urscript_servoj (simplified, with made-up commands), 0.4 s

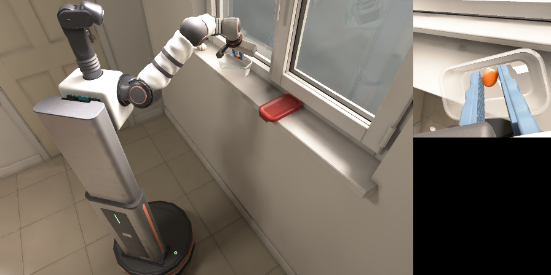R joints -24 142 90 139 -34 22, 538 -414 1215, 53 -3 -85, -31 -94 -16, 21. Torso joints 882. Camera -607 -604 1833, 67 22 -71, 25 -97 -6
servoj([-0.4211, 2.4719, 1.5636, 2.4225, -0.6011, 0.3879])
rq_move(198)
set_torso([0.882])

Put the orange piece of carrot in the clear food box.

servoj([-0.4923, 2.4010, 1.6445, 2.2344, -0.4736, 0.5215])
rq_move(211)
